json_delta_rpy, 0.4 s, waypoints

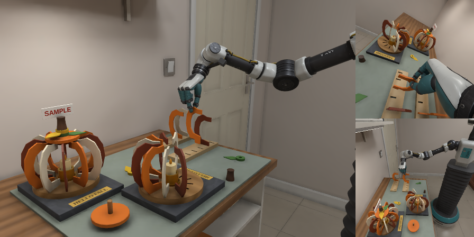R 507 -528 186, 0 18 -98, 95 31 6, 0, tips 15 39 124, 16 55 126, 7 44 66, -10 41 59, -21 40 54. Base. Camera 929 436 422, -34 -91 -25, -94 35 1

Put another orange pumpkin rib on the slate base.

{"arm": {"position": {"x": 43.6, "y": 48.8, "z": 9.1}, "rotation": {"roll": 0.2, "pitch": -0.5, "yaw": -17.4}, "thumb": {"thumb_x": 0.8, "thumb_y": 6.1, "thumb_z": -1.9}, "index": {"index_x": 0.7, "index_y": -7.1, "index_z": -2.2}, "middle": {"middle_x": 0.0, "middle_y": 0.3, "middle_z": -1.0}, "ring": {"ring_x": -0.1, "ring_y": -0.5, "ring_z": -0.1}, "little": {"little_x": 0.4, "little_y": -0.2, "little_z": 0.2}}, "base": {"forward": -0.1, "left": -0.1, "turn_left": 0.0}}
